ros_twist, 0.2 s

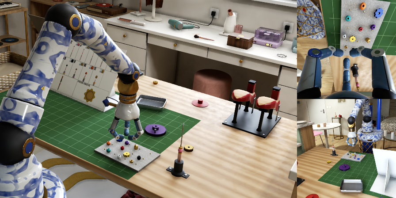R 516 -130 102, 1 -1 -100, 75 -66 1, 18, tips 0 -17 132, 15 8 132, -15 9 132. Camera -620 -546 815, 87 26 -42, 32 -95 7

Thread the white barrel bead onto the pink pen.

twist: {linear: {x: -0.004, y: 0.074, z: -0.185}, angular: {x: 0.00, y: 0.01, z: -0.41}}
gripper: {position: 0.018}
thumb: {thumb_x: 0.000, thumb_y: 0.000, thumb_z: 0.000}
index: {index_x: 0.000, index_y: 0.000, index_z: 0.000}
middle: {middle_x: 0.000, middle_y: 0.000, middle_z: 0.000}
